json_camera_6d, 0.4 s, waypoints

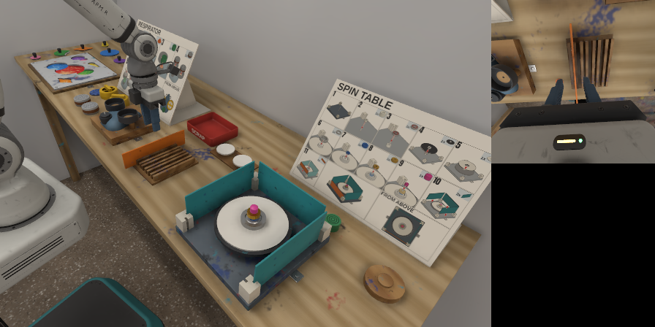R -274 -117 908, -4 80 60, 68 46 -56, 39. Base. Camera 1443, 4 -79 -61
{"arm": {"position": [-0.274, -0.117, 0.908], "rotation": [0.729, -0.389, 0.564, 0.684, 0.462, -0.565], "gripper": 0.039}, "base": [0.000, 0.000, 0.000]}

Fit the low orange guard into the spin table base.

{"arm": {"position": [-0.275, -0.063, 0.947], "rotation": [0.729, -0.389, 0.563, 0.683, 0.463, -0.564], "gripper": 0.022}, "base": [0.000, 0.000, 0.000]}
